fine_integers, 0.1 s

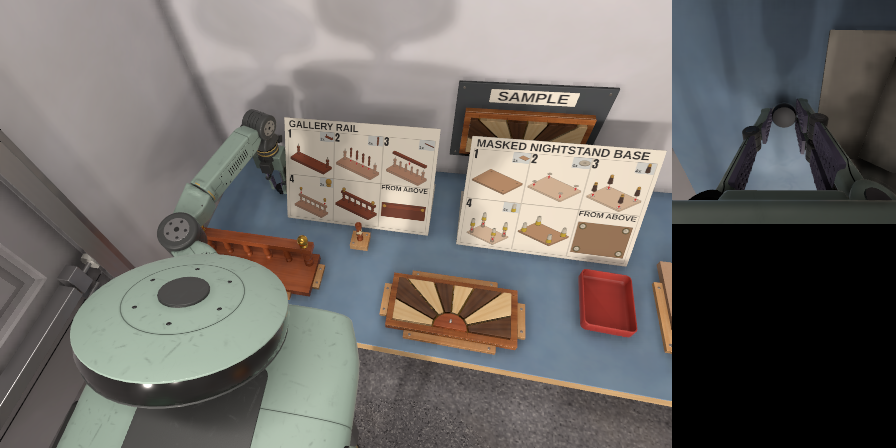R 791 171 38, 0 0 -100, -7 -100 0, 30. Base. Camera -42 -269 1047, 56 19 -81, 17 -98 -12
79131,17068,3761,31383,-1027,35,2973,0,0,0

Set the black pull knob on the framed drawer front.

78900,17512,4861,31374,-1029,35,14,-12,-1,1
